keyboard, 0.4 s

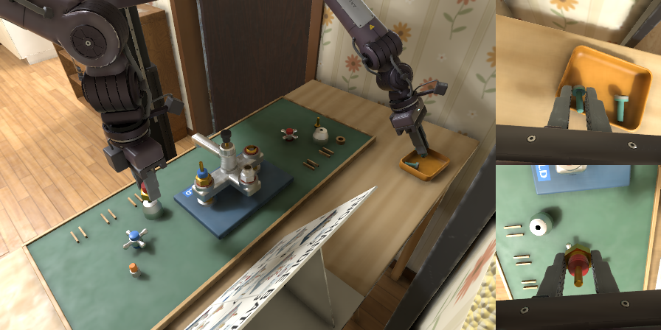R -202 421 420, 0 100 0, 70 0 -71, 29. L 449 545 673, 47 82 -33, -58 0 -81, 16. Base. Camera 580, -2 66 75, 100 4 0

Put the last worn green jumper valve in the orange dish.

R> x28 L> a2 r1 w1
